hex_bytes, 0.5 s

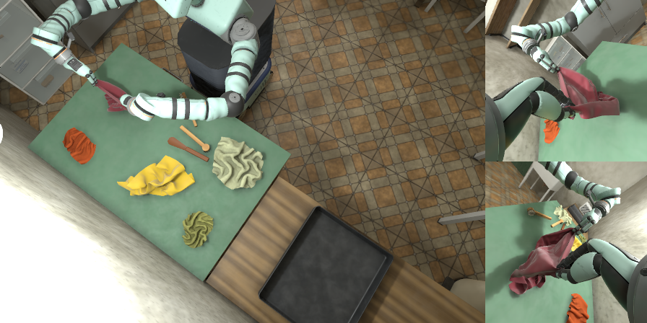R -578 1096 593, 8 99 -14, 79 -15 -59, 0, tips 13 31 105, 18 42 105, 4 39 105. L -421 1097 483, -16 99 2, 83 15 -54, 0, tips 10 -33 105, 18 -40 105, 4 -43 106. Base. Camera 1245, -1 97 25, 100 1 0

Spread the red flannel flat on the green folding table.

6247BE4DE715671803FFF8008008008008008008008008006346DB5018EC6607CEFFF800800800800800800800800800800800800
